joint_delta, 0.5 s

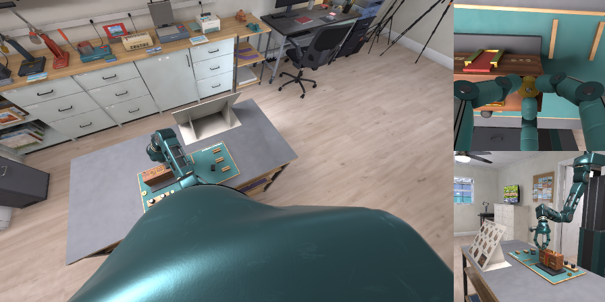R joints -11 23 87 32 -86 129, 522 147 138, -1 0 -100, -39 -92 0, 19, tips 0 -19 152, 14 8 151, -16 9 152. Torso joints 841. Base. Camera 92 -24 858, 46 -18 -87, -35 -94 0

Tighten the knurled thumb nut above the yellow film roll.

R460462561322609806503t500499500i501500500m499501500 B500500500
